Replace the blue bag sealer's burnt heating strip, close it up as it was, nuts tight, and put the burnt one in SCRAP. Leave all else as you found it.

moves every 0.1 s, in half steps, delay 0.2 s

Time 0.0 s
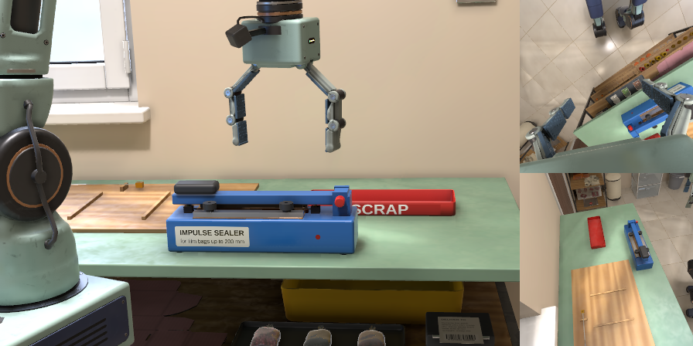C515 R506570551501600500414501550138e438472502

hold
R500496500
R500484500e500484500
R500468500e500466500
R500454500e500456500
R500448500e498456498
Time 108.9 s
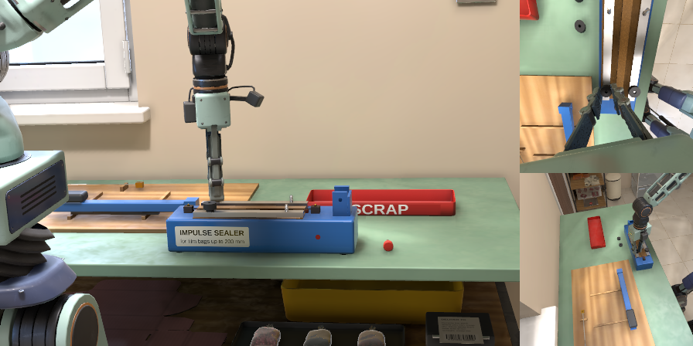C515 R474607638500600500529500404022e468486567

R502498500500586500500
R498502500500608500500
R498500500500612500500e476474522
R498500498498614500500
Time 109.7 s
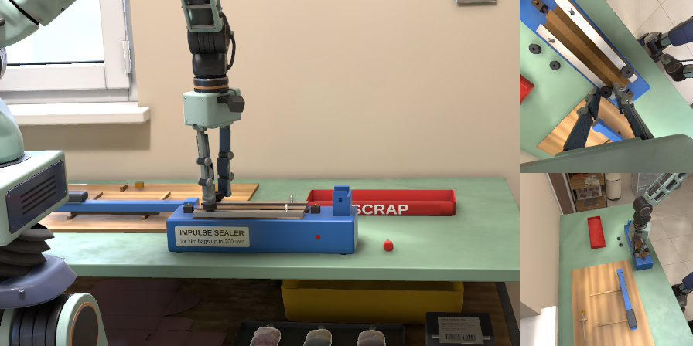C515 R475606638500600500422500438030e460477575

R500500500498610500500
R500500500498612500500
R500500500498612500500
R500500500498610500500e474488527
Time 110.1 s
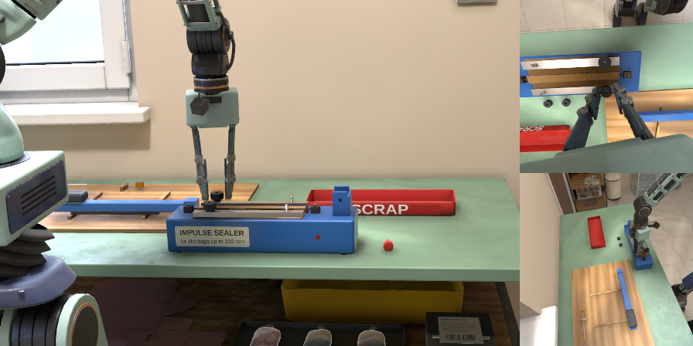C515 R475606638500600500401500516030e453473582

R500500500500610500500
R500500500500612500500
R498500500498612500500
R500500500498612500500
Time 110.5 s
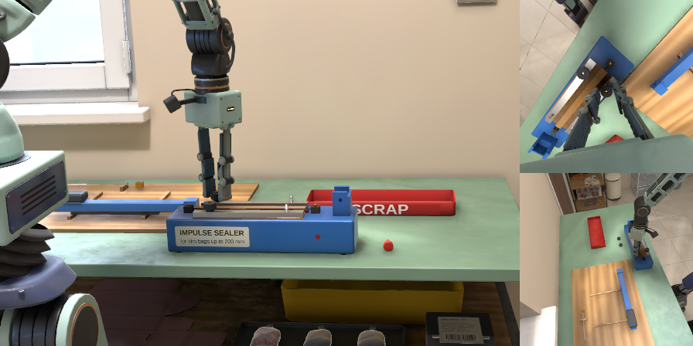C515 R475606638500600500446500584030e447470587

R500500500498612500500e474494525
R500502500498612500500
R500500500498610498500
R500500500498610498500
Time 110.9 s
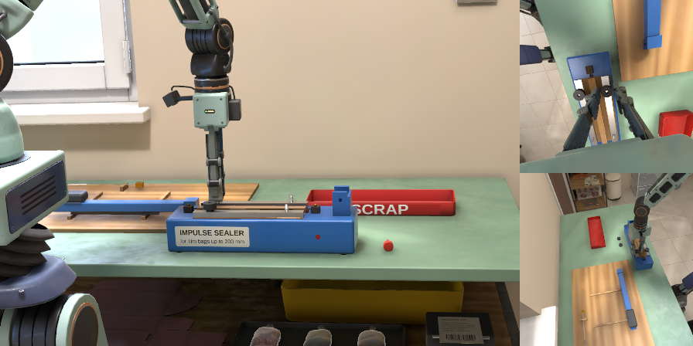C515 R474606638499600500527500596030e441469594

R500500500498610500500e474498523
R500500500500612500500
R500500500500612500500
R498500500498612500500
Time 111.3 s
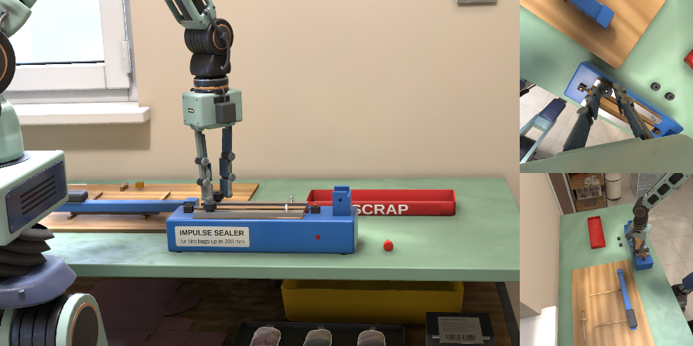C515 R475606638500600500589500546030e435469599

R500500500498604500500
R502500500498570500500
R500500500500532500486
R500500500500512498500
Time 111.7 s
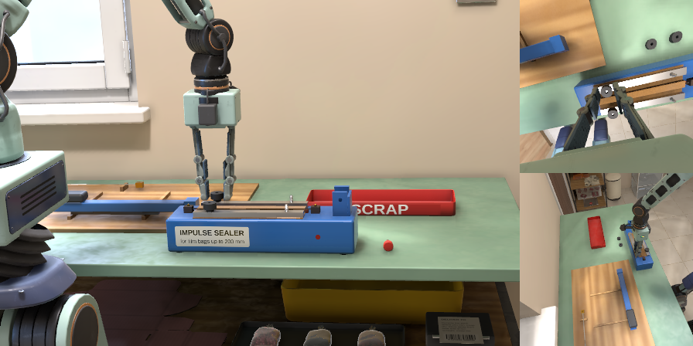C515 R475606638500600500595500470030e429469605

R498500500500506500500
R500500500
R500500500500500500500
hold
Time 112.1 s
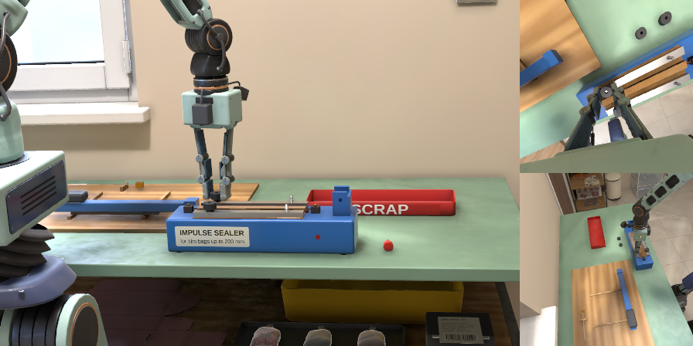C515 R475606638500600500592500460023e429469605

R500500500500500500492
Re506498495
hold
hold
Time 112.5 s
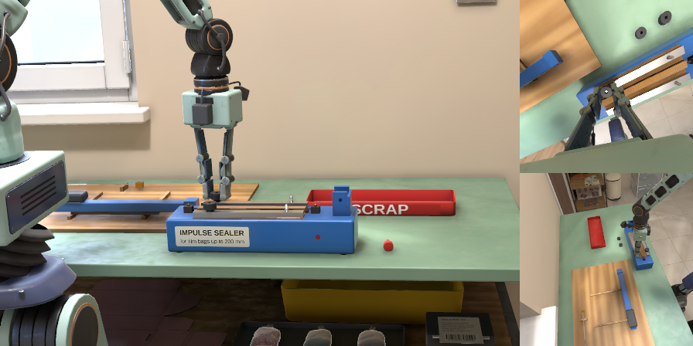C515 R475606638500600500592500460022e429469605

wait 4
R500502500
hold
hold
R500502500500452500500
R500502500500406500500
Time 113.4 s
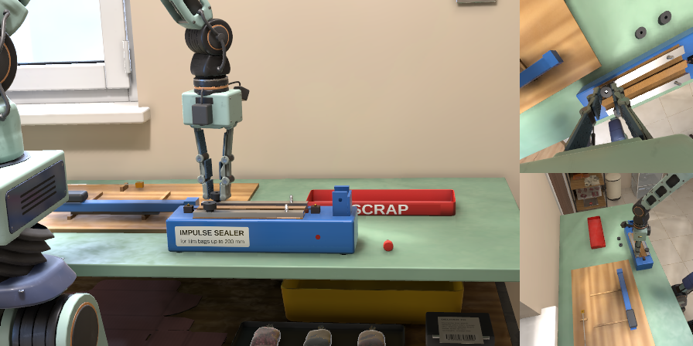C515 R475606638500600500592500460022e429469605

R500500500500390500500
R500500500502388500500
R500500500502386500500e535500466
R500500500502388500500
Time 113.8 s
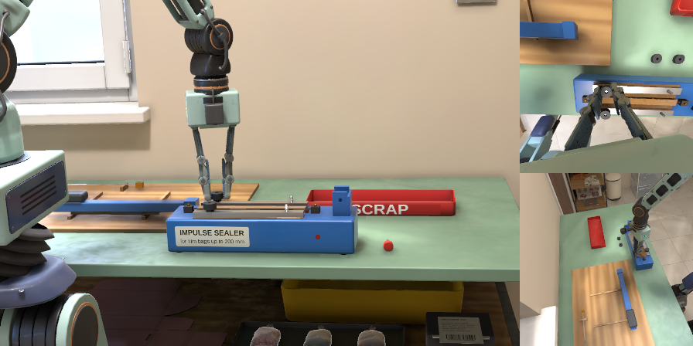C515 R475606638500600500594500534022e434468600

R500500500502388502500
R500500500502390502500
R500500500502388502500
R500500498502388502500
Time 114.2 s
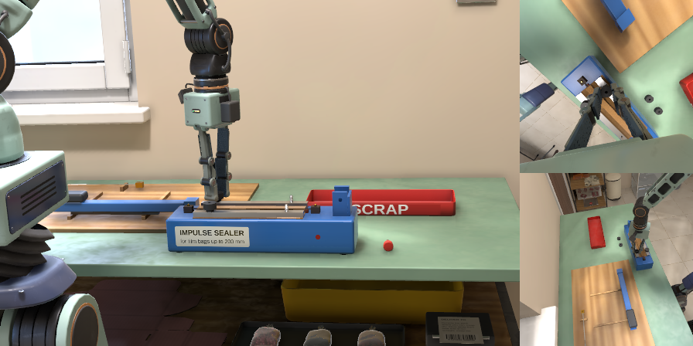C515 R475606638500600500538500593022e440469594

R500500498502390502500e533506467
R500500498502388500500
R500500498502388502500
R500500498502386502500e537512464
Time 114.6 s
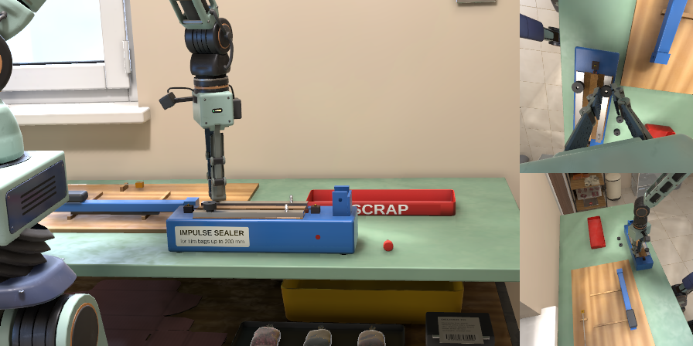C515 R475606638501600499457501590022e446470588

R500500498502386502500
R500500498502390502500
R500500498502390502500
R500500498500386502500e535522464
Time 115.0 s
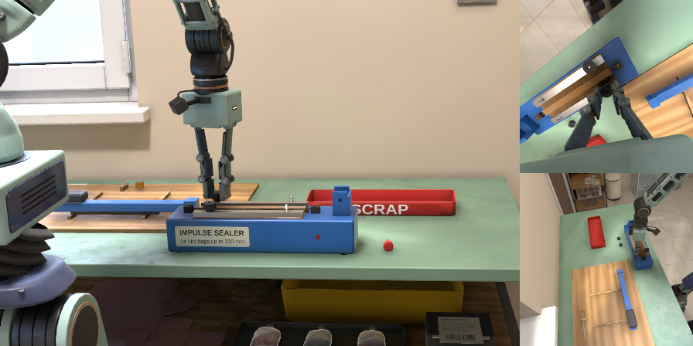C515 R474606638501600500404501528022e453473582

R500500498500388502500
R502500498502390502500
R502498498500390502500
R502498498500388500500e531526471
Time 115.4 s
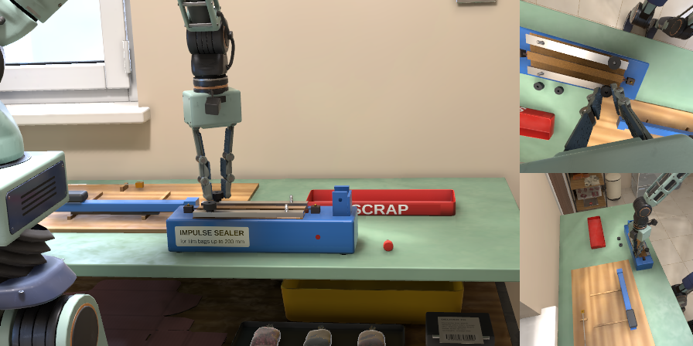C515 R474606638500600500415500447022e460477575

R502498498502386500500
R502498498502390500500
R502498498502390500500
R502498498502394500500e526530473
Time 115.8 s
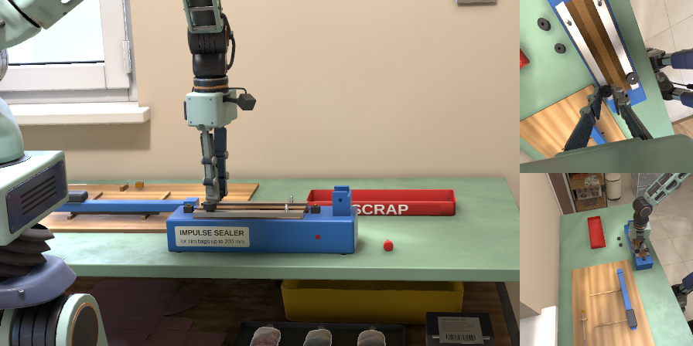C515 R474607638500600500482500402022e466482570

R502498498502428500500
R502498500500474500510
R502498500500536500508
R500500498500586500500
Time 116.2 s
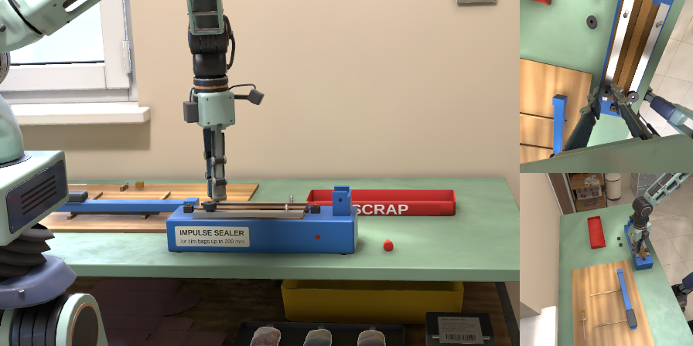C515 R474606638500600499534499406024e469487567

R498502500500610500500
R498500502500614500500e476474522
R500500502500612500500
R500500500498612500500
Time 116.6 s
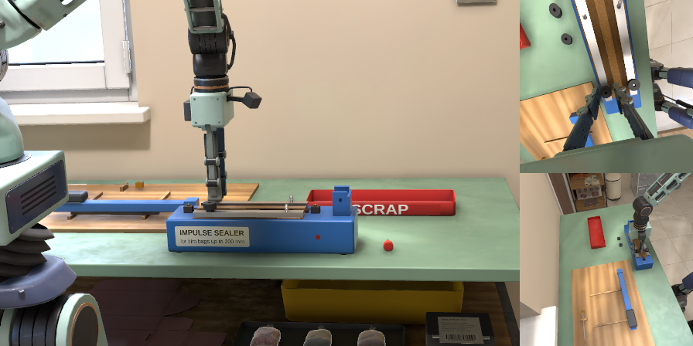C515 R475606638500600500464500407030e464481571

R498500500498612500500
R500500500500612500500e474480525
R500500500500612500500
R500500498498612500500
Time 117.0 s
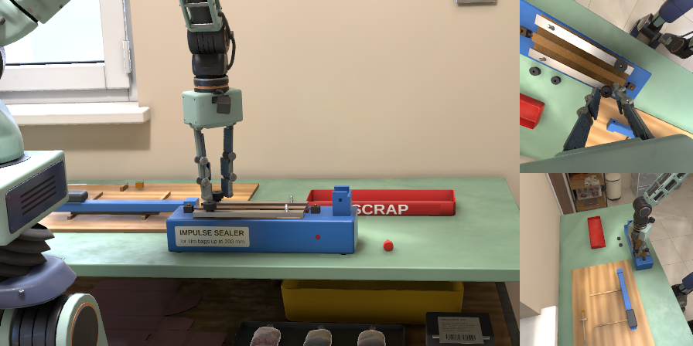C515 R475606638500600500406500465030e458476577

R498500500498614500500
R500500500500612500500
R500500500500610500500e474488525
R500500500498612500500
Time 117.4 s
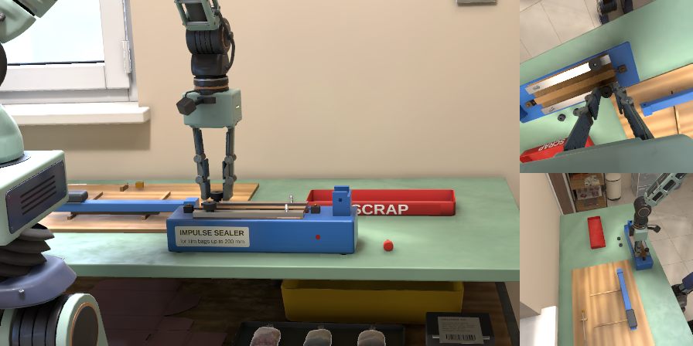C515 R474606638500600500411500545030e452472583

R500500500498610500500
R500500502498612500500
R500500500498612500500e474494525
R500500500498612500500
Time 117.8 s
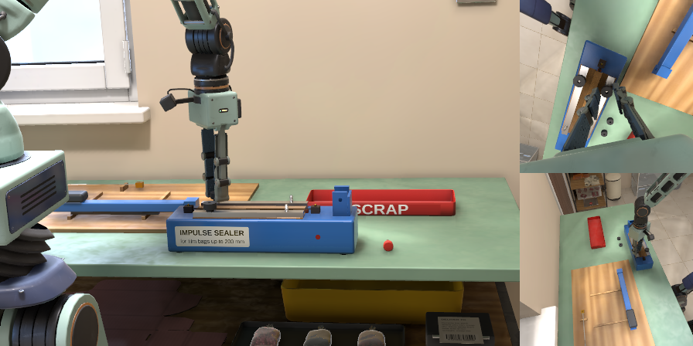C515 R475606638500600500474500597030e445470589

R500502498500612500500
R498500500500610498500
R500500500498612500500
R500500500498610500500e476500524
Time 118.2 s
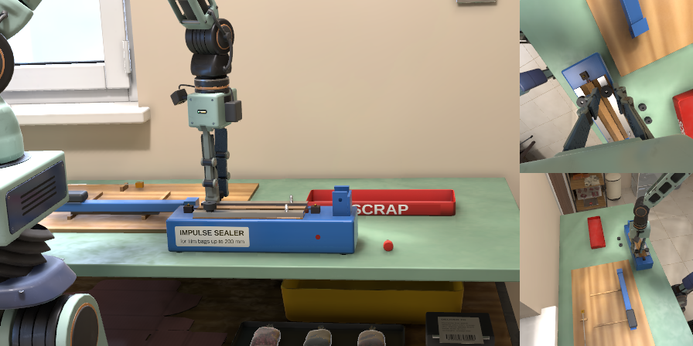C515 R475606638500600500555500584030e439469595

R500502500498612500500
R500500500498612500500
R500500500498612500500
R500500500498604498500
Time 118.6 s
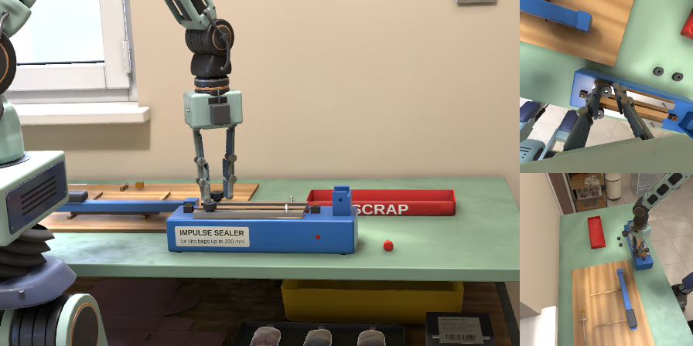C515 R475606638499600500599501516030e434469601

R500500500500570498500
R500500500500534500486
R500500500500514500500
R500500500
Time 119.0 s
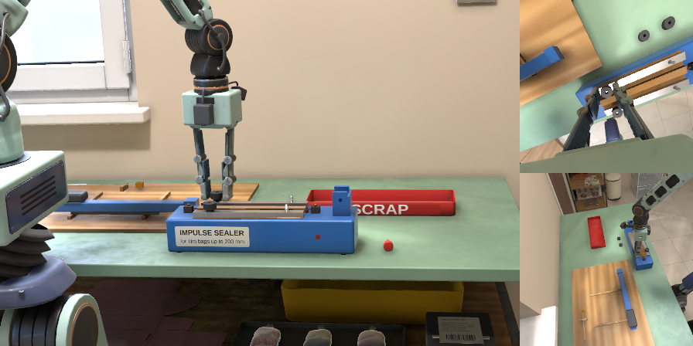C515 R475606638500600500593500462029e429469605

hold
R500498500500500500500
hold
R500498500500500500492
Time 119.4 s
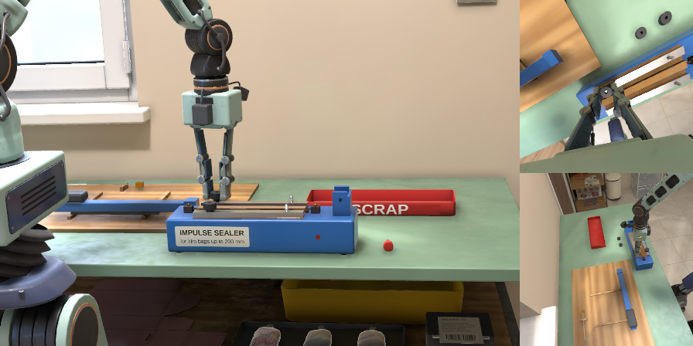C515 R474606638500600500592500460022e429469605

hold
hold
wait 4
R500496500500458500500e517496484
R500496500500414500500
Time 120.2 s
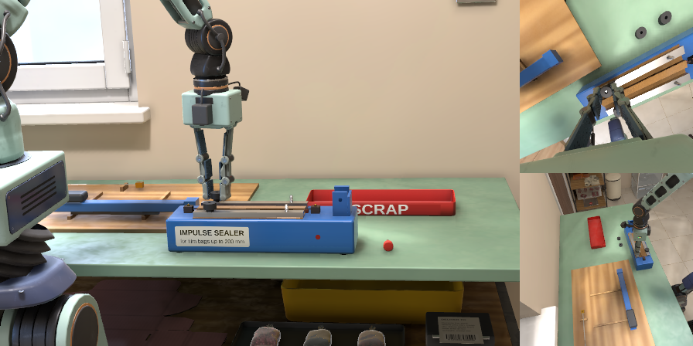C515 R474606638500600500592500460022e429469605

R500496500502398502500
R500496500502396502500
R500496500502396500500
R500496500502398500500
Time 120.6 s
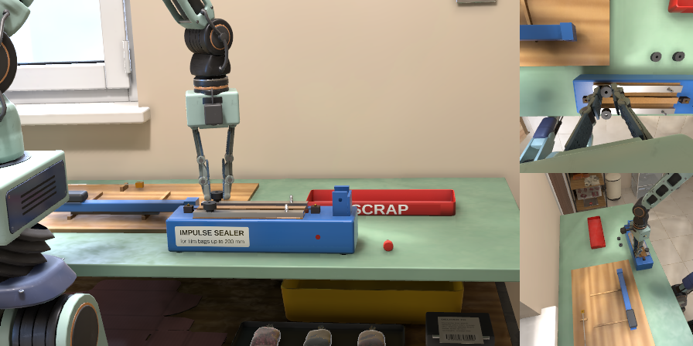C515 R475606638500600500596500529022e434468600

R500496500502396502500e531500469
R500496500502396502500
R500496500502398502500
R498496500502396502500
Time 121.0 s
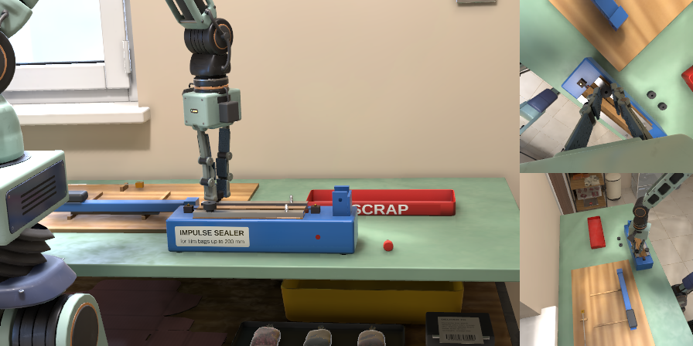C515 R475606638500600500549500587022e440469595

R498496498502396502500e531504467
R498496498502398502500
R500496498502398502500
R500496498502398502500
